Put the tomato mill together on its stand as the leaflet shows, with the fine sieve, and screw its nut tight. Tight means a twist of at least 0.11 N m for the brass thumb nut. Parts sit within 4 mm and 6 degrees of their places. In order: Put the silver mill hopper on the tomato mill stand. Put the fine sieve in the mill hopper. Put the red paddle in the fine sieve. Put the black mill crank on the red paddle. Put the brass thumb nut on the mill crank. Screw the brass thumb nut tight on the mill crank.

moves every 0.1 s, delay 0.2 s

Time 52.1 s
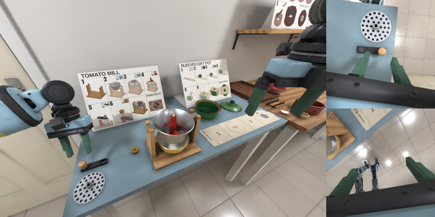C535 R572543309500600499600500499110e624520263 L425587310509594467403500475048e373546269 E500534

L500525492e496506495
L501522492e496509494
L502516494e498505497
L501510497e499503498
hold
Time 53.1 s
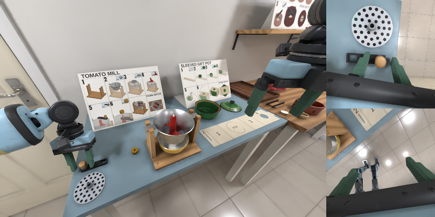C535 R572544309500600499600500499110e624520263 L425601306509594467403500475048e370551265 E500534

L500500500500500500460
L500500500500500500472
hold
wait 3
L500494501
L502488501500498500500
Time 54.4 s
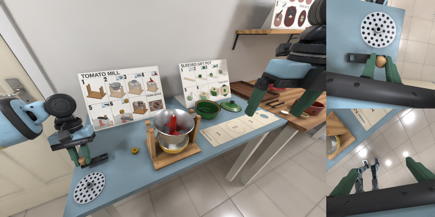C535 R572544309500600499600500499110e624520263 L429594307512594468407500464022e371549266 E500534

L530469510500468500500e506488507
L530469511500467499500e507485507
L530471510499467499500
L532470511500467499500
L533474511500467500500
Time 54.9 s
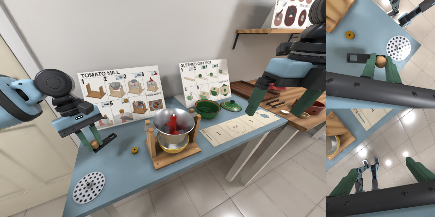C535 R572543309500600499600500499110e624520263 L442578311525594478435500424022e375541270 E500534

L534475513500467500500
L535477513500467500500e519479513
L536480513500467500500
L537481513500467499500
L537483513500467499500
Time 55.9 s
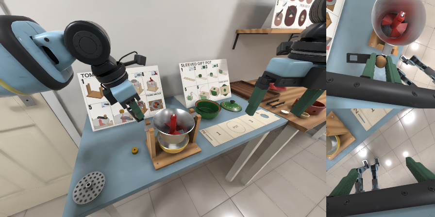C535 R572543309500600499600500499110e624520263 L482553325528594519556501417022e398520284 E500534

L538492513500467500500e550480506
L538495513500467500500e554484504
L538497512501468500500
L537499511501469500500
L532500510501472500500
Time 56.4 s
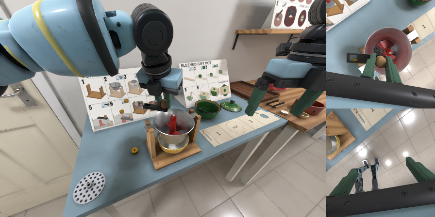C535 R572543309500600499600500499110e624520263 L503548332511594532594501465022e425509288 E500534

L528502509500475500500
L522504507500480500500
L518506505501486500500
L510506503501492500500
L504505502500496500500
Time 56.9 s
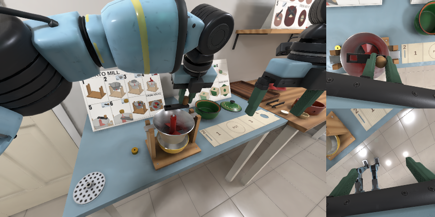C535 R572543309500600499600500499110e624520263 L519549336494594533599501514022e453508287 E500534

L501503501
hold
hold
hold
L500504500501499500500e499496498
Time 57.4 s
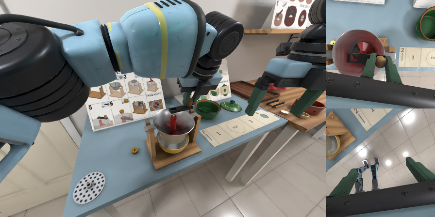C535 R572543309500600499600500499110e624520263 L522551337491594533597501522022e458510286 E500534

L501508501e500495497
hold
L500502500
hold
hold
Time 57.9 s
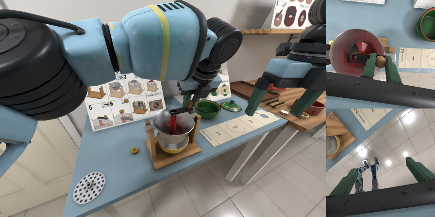C535 R572543309500600499600500499110e624520263 L522553338491594534597501523022e458509286 E500534

hold
hold
L500501500501499500500
hold
L500500500500500500500
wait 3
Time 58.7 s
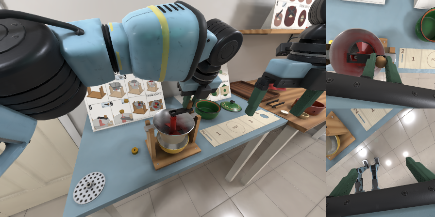C535 R572543309500600499600500499110e624520263 L522554338491593534597501524022e458509286 E500534

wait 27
L500501500501500499500
L501503500501499498500
L500503501501499498500
L500502501
L500501500
hold
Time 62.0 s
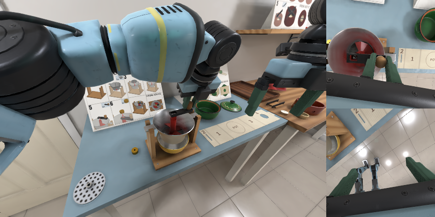C535 R572543309500600499600500499110e624520263 L522555338492593535597499525022e457509286 E500534

hold
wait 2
L500501500501499500500
L500502500
L500503500
L500503500
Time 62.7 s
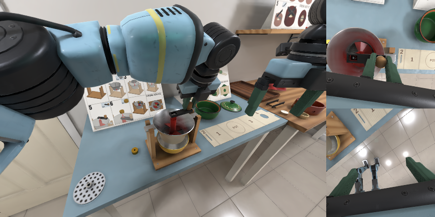C535 R572543309500600499600500499110e624520263 L522555338492593536597498525022e457509286 E500534

L500503500
hold
hold
hold
L500503500
L500505500
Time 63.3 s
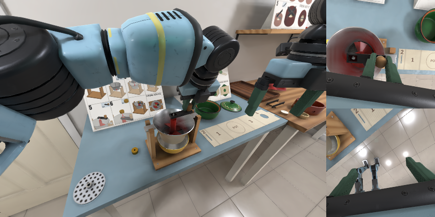C535 R572543309500600499600500499110e624520263 L522556338492593536597498525022e457510287 E500534

L501506501
L502504501
L501503501
hold
L500501500500500499500
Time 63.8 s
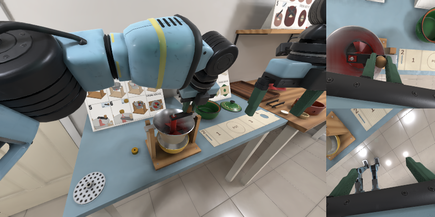C535 R572543309500600499600500499110e624520263 L523559338492593536597498525022e457511287 E500534

hold
hold
L501501501500500500515
hold
L500500500
hold
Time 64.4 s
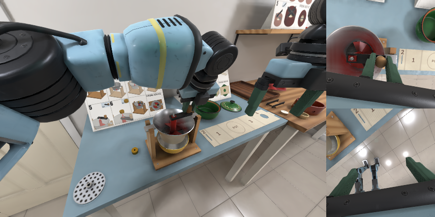C535 R572543309500600499600500499110e624520263 L523559338492593536597498525030e457511287 E500534

hold
hold
L500494500
L499488499500501499500
L496481493499505499500
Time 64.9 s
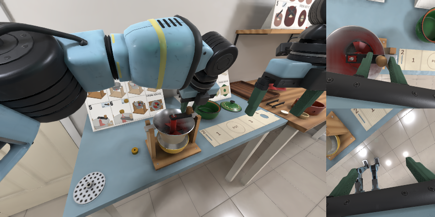C535 R572543309500600499600500499110e624520263 L523559338492593536597498525037e457511287 E500534

L489478486498510500511
L477487482496517501500e463488501
L465499480494524501500e448496505
L456506484494528502500e440504505
L450508489494530503500e439510503
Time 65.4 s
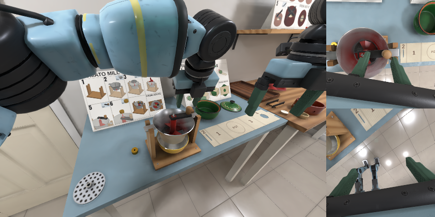C535 R572543309500600499600500499110e624520263 L519551334497594535599498515048e447506287 E500534

L448509492493530503500e442514500
L447510493493530503500e446517497
L448512494493531504500e451520495
L450514494493531504500e457519493
L456521494494531505500e465521494
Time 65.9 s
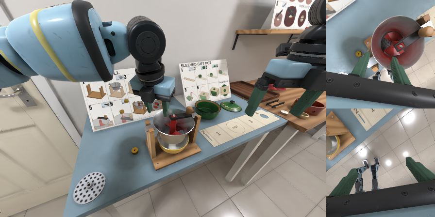C535 R572544309500600499600500499110e624520263 L492555327509597521590501457048e416512288 E500534

L464529495495532505500e473523496
L476538497495531506500e485522500
L486543498497529506500e495521504
L494543499498525505500e500522506
L498539499498521505500e503518506
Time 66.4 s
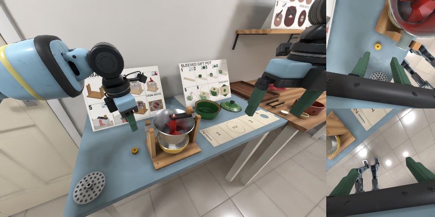C535 R572543309500600499600500499110e624520263 L471568324508600505551501414048e399523285 E500534

L500533499499516504500e504513505
L500526500499512502500
L500519500499507501500
L500512500500503501500
L500505500
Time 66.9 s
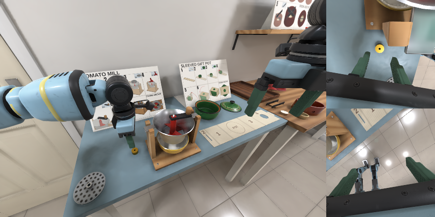C535 R572544309500600499600500499110e624520263 L469588324501600500517500401048e400533288 E500534

hold
hold
L500504500
L499509501
L499516501
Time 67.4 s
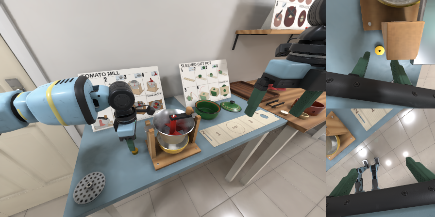C535 R572544309500600499600500499110e624520263 L469591324500600500514500401048e400534289 E500534

L499521501
L499524501
L500521501
L500515500
L500509500
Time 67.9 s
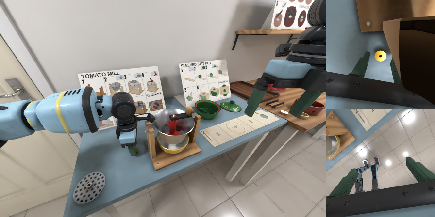C535 R572544309500600499600500499110e624520263 L468601325500600500514500401048e400539289 E500534

L500504500
hold
hold
L500500500500500500474
hold
hold
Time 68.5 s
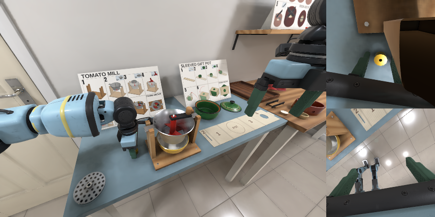C535 R572544309500600499600500499110e624520263 L468604325500600500514500401048e400542289 E500534

hold
hold
L500500500500500500494
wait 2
L500494500500499500500
L500487499500498500500e499491499
L500477497500494500500e498486498
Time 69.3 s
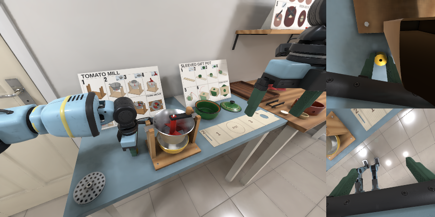C535 R572544309500600499600500499110e624520263 L468604325500600500514500401026e400542289 E500534

L499469495500488500500e498481497
L498459493500481500500
L497454491499475500500
L497451489499471500500
L498450489499468500500e498473492
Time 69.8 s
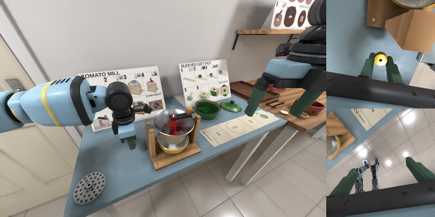C535 R572544309500600500600500499110e624520263 L468591323500600501532501405026e399534288 E500534

L503453491499467500500e505471494
L510459495499467500500e512473497
L520466501500467500500e522476502
L529473507500467500500e530479505
L538481512500467500500
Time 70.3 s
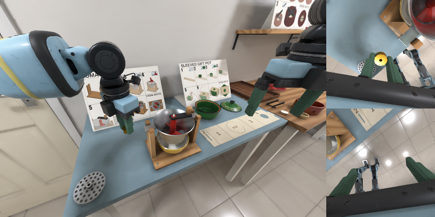C535 R572543309500600499600500499110e624520263 L470563318501600500583500444026e400519284 E500534

L544487515500467500500
L546490516500468500500
L545492517501469500500
L541495516501473500500e546493502
L535497513501477500500
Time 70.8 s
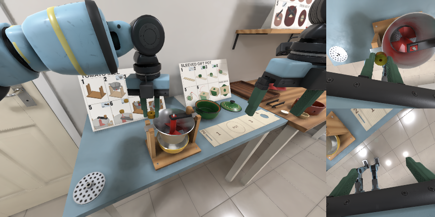C535 R572543309500600499600500499110e624520263 L489554324500600500600500496026e422511288 E500534

L528499511501482499500
L521502509501486499500
L513504506500491500500
L507506502500496500500
hold
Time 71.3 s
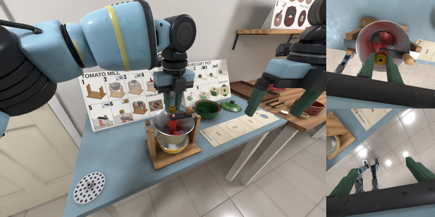C535 R572544309500600499600500499110e624520263 L507553330500600501593500536026e442510289 E500534

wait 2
L500500500500500500500
hold
L500502501
L500505501500500501500
L500506501
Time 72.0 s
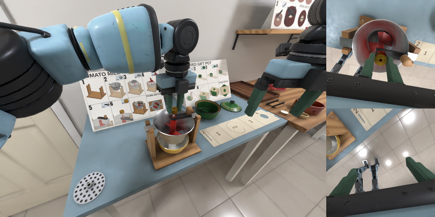C535 R572544309500600499600500499110e624520263 L509555331500600501592500539026e444511289 E500534

L500505500
L500505500
L500506500
L500500500
hold
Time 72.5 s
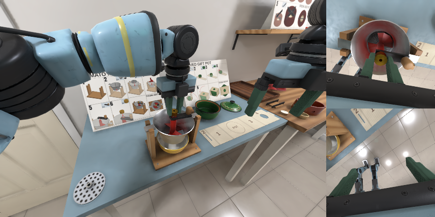C535 R572544309500600499600500499110e624520263 L509558331499600501592500539026e444512290 E500534

hold
hold
hold
hold
hold
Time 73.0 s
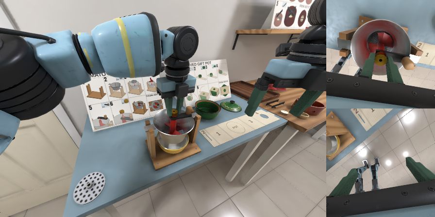C535 R572544309500600499600500499110e624520263 L509558331499600501592500539026e444512290 E500534

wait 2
L500501500
L500504500
L500505500
L500504500
L500500500
hold
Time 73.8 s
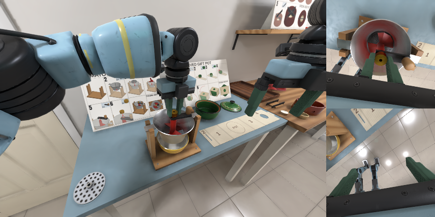C535 R572544309500600499600500499110e624520263 L509559331499600501592500539025e444513290 E500534

hold
hold
hold
hold
hold
L500501500
L500502500
L500503500
L500500500
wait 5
L500500500500522501500
L500500500500543501500
L500500500499551500500e499505502
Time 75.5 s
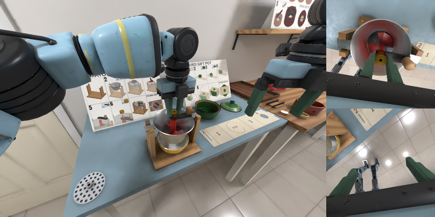C535 R572544309500600499600500499110e624520263 L509559331499600501592500539025e444513290 E500534

L500500500499552500500
L500500500500553501500
L500500500500553501500
L500500501499553501500e500504500
L500500501499552501500
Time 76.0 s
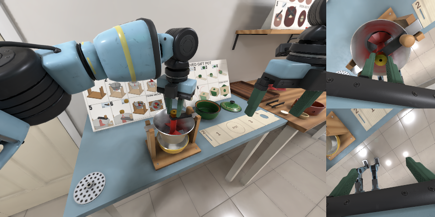C535 R572544309500600499600500499110e624520263 L509559331499600501583502444025e444516292 E500534

L500500500500552501500
L500500500500553501500e500504501
L501500500500553500500
L501500500500552501500
L501500500500552501500e502504501
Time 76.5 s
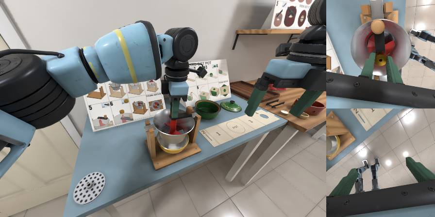C535 R572544309500600499600500499110e624520263 L509559331499600501499501400025e444519293 E500534

L500500500499553501500
L500500500499553501500e500503500
L500500499499553501500
L500500499499552501500
L500500500500552501500e500502500
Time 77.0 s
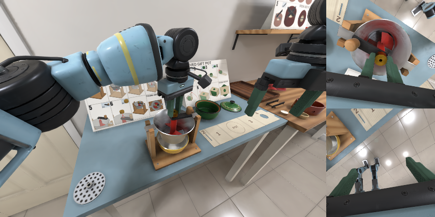C535 R572544309500600499600500499110e624520263 L509559332499600501416500445025e444522293 E500534

L500500500500553501500
L500500500499553501500
L500500499499553501500e500503500
L500500499499549501500
L500500499500530501500
